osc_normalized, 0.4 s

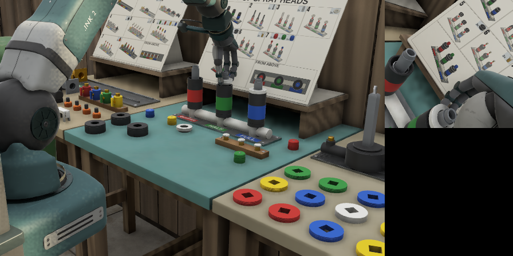R 746 51 143, 0 -3 -100, 100 9 0, 35, tips 15 20 124, 24 70 126, 6 70 125. Base. Camera -337 -580 413, 78 53 -32, 57 -82 1

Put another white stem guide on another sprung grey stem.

[0.001, 0.001, -0.036, 0.000, 0.000, 0.000, 0.58, -0.003, -0.057, 0.013, 0.003, 0.029, 0.009, 0.001, 0.018, 0.002, 0.000, 0.000, 0.000]
